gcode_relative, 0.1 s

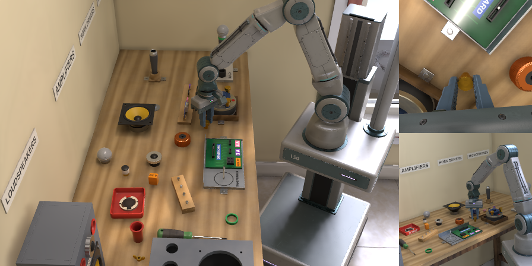R 269 -386 46, 0 -1 -100, 95 -31 0, 23. Base. Camera 1470 294 1153, -66 -39 -64, -51 86 0

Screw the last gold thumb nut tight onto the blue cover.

G91 G1 X-2.9 Y-1.5 Z12.1 A0.0 B0.0 C10.8 S0.0
